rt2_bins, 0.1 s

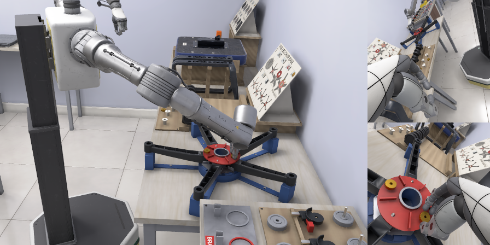R 543 -508 885, 1 0 -100, 50 87 0, 24, tips 15 30 134, 26 70 135, 7 71 135, -11 46 61. L 365 578 1093, 0 0 -100, -17 99 0, 4, tips 17 -36 122, 19 -66 124, 7 -47 80, -11 -43 71. Base. Camera -117 -1516 1620, 36 81 -46, 92 -38 4

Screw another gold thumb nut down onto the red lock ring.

0 128 128 128 128 128 171 193 128 128 128 128 128 128 128 128 128 128 128 129 128 128 128 128 128 128 246 128 128 128 128 128 128 128 128 128 128 128 128 128 128 128
